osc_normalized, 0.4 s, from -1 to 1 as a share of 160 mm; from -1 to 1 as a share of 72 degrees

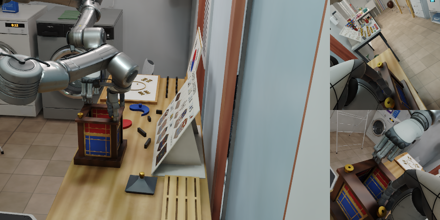R 584 -58 199, 1 0 -100, -34 94 -1, 23, tips 15 31 134, 26 71 135, 6 70 135, -11 44 69. L 463 64 202, -1 2 -100, -13 99 2, 23, tips 15 -32 134, 26 -71 135, 7 -71 135, -11 -44 69. Base. Camera 849 -1396 842, -6 91 -41, 100 9 4

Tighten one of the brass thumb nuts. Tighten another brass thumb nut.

[0.002, 0.006, -0.003, 0.000, 0.003, 0.665, 0.56, 0.000, 0.000, 0.000, 0.000, 0.000, 0.000, 0.006, 0.007, 0.000, 0.000, -0.002, 0.008, -0.006, -0.007, -0.010, -0.005, 0.000, 0.667, 0.56, 0.000, 0.000, 0.000, 0.000, 0.000, 0.000, 0.000, 0.000, 0.000, 0.000, 0.000, 0.000, 0.000, 0.000, 0.000]
